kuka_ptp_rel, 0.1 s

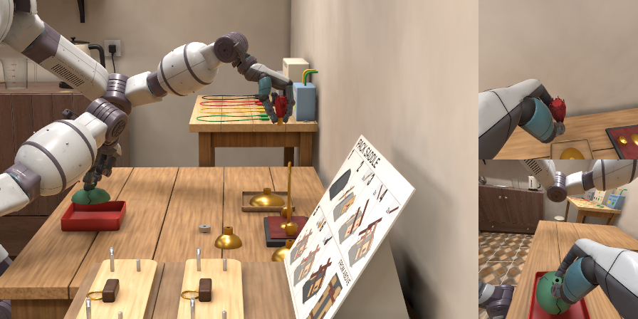R joints 22 32 -29 135 60 -82 -6, 331 -11 108, -37 18 -91, 42 91 0, 5, tips 21 41 153, 24 76 155, 9 56 79. L joints 68 29 -34 95 39 -73 48, 856 113 254, 4 -40 -91, -100 -9 -1, 0, tips 22 -45 152, 24 -74 154, 9 -56 78. Torso joints 466. Base. Camera 492 -1942 590, 12 97 -22, 99 -12 0

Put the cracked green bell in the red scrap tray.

R: PTP_REL {A1 -0.62, A2 0.47, A3 0.19, A4 -0.86, A5 0.21, A6 0.94, A7 -1.26}
R: GRIP(0.0)
